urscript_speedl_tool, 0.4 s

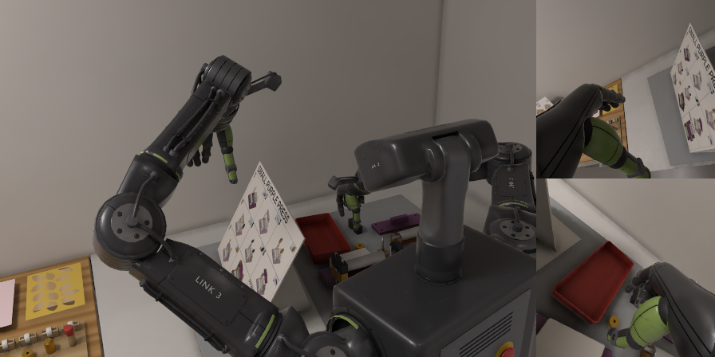R 160 776 1284, -2 100 1, -35 -1 94, 40, tips 15 9 125, 15 84 125, 7 44 74, -10 40 66, -22 39 60. L -132 442 949, 0 100 0, 57 0 -82, 96, tips 15 12 123, 21 -106 124, 4 -106 125, -13 -107 122, -28 -104 102. Base. Camera 912, -3 45 89, 100 8 0

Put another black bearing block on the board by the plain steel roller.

speedl(in_tool([0.123, -0.172, -0.061, 0.00, 0.00, 0.00]), a=5) # right
rq_move(148) # right
set_thumb([0.000, 0.000, 0.000]) # right
set_index([0.000, 0.000, 0.000]) # right
set_middle([0.000, 0.000, 0.000]) # right
set_ring([0.000, 0.000, 0.000]) # right
set_little([0.000, 0.000, 0.000]) # right
speedl(in_tool([-0.001, 0.000, 0.000, 0.00, 0.00, 0.00]), a=5) # left
rq_move(0) # left
set_thumb([0.000, 0.000, 0.000]) # left
set_index([0.000, 0.000, 0.000]) # left
set_middle([0.000, 0.000, 0.000]) # left
set_ring([0.000, 0.000, 0.000]) # left
set_little([0.000, 0.000, 0.000]) # left
set_base([0.000, 0.000, 0.000])
